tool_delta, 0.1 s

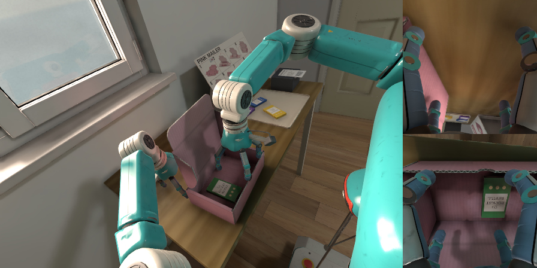R 25 430 392, -1 100 1, -98 -1 -21, 106, tips 0 -60 123, 60 0 123, 0 60 123, -60 0 124. L -167 491 417, 26 92 28, -93 32 -16, 126, tips 0 72 123, 73 0 123, 0 -73 123, -73 0 123. Base. Camera 1273, -13 61 78, 98 20 0

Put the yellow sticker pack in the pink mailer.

R470444500501500500501t500499500i500500500m500500500r500500500 L500500500i500500500m500500500r500500500
